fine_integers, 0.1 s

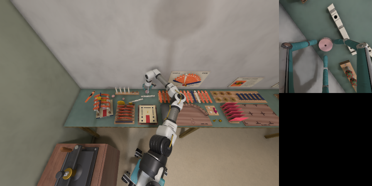R 415 -751 35, 6 -10 -99, 49 87 -5, 60, tips 0 -36 199, 32 18 200, -32 18 200. Base. Head -59 53. Camera 127 -76 964, 31 -51 -80, -86 -51 0
41495,-75106,3480,7716,29559,-1199,5988,0,-3622,19939,3155,1818,19958,-3152,1820,19958,0,0,0,-10349,9255

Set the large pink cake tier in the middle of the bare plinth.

41536,-75108,2899,7706,29505,-1285,6034,0,-3597,19954,3178,1842,19963,-3177,1843,19963,-8,-28,1,-10331,9251
